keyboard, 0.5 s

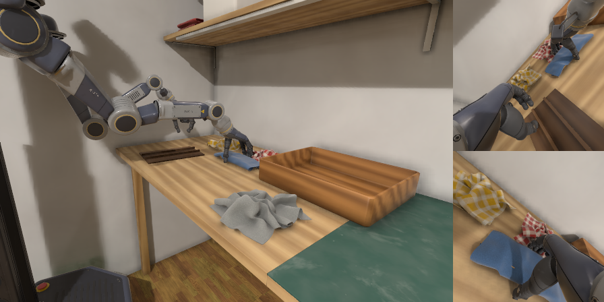R 41 292 964, 3 100 3, 81 -4 58, 90, tips 15 -6 124, 21 99 125, 4 99 126, -13 100 122, -27 96 106. L -195 202 1095, 1 100 0, -94 1 -34, 30, tips 15 -24 124, 24 -69 126, 7 -69 125, -10 -40 66, -22 -39 59. Base. Camera 1070, 0 27 96, 100 -1 0

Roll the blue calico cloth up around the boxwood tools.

R> a2 s2 x12 thumb 0 6 0 index 0 -7 0 middle 0 -8 0 ring 0 -7 0 little 0 -6 4
